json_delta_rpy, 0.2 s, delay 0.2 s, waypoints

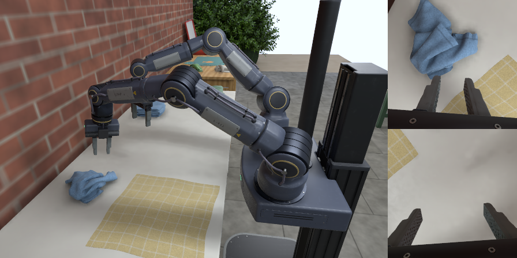R 615 -126 1000, 9 0 -100, 81 -58 7, 90. L 691 94 971, 20 3 -98, -82 -55 -19, 34. Base. Camera 210 813 1457, 16 -87 -46, -99 -17 -3

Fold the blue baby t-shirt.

{"right": {"position": {"x": 0.0, "y": 0.1, "z": 0.0}}, "left": {"position": {"x": 7.4, "y": -3.8, "z": -5.4}, "rotation": {"roll": 3.4, "pitch": -0.7, "yaw": -16.3}}, "base": {"forward": 0.0, "left": 0.2, "turn_left": 0.0}}
